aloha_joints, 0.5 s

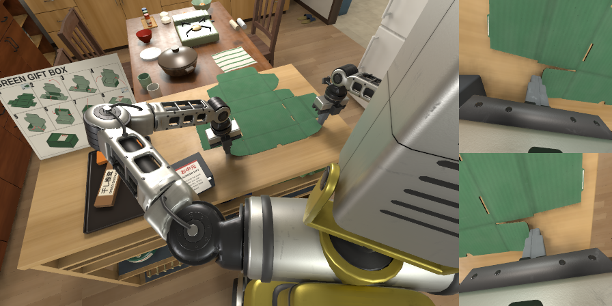R joints 80 20 -87 54 87 -83 12, 574 -139 19, -3 8 -100, 38 -92 -9, 0. L joints 102 51 -120 108 92 -63 76, 425 223 18, 3 -8 -100, 38 -92 8, 0. Torso joints 399. Base. Camera -43 149 662, 58 8 -81, 7 -100 -5
[1.782, 0.896, -2.103, 1.882, 1.608, -1.104, 1.333, 0.00, 1.401, 0.344, -1.512, 0.949, 1.526, -1.455, 0.209, 0.00, 0.399, 0.000, 0.000, 0.000]

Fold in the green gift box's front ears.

[1.784, 0.937, -2.102, 1.978, 1.577, -1.091, 1.293, 0.01, 1.385, 0.572, -1.537, 1.386, 1.521, -1.427, 0.519, 0.00, 0.400, 0.000, 0.000, 0.000]
